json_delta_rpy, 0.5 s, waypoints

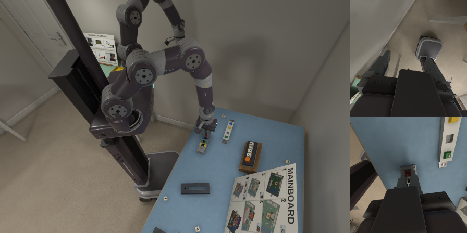R 405 -111 35, 1 0 -100, 87 -48 1, 13. L 328 428 207, 0 0 -100, 0 -100 0, 94. Base. Camera 303 -645 805, -6 67 -74, 99 -5 -13

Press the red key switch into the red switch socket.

{"right": {"position": {"x": -1.1, "y": -0.2, "z": -11.7}, "grip": 0.00}, "left": {"position": {"x": -0.7, "y": 0.2, "z": 0.2}, "rotation": {"roll": 0.1, "pitch": 0.0, "yaw": 0.0}}, "base": {"forward": 0.0, "left": -0.1, "turn_left": 0.0}}
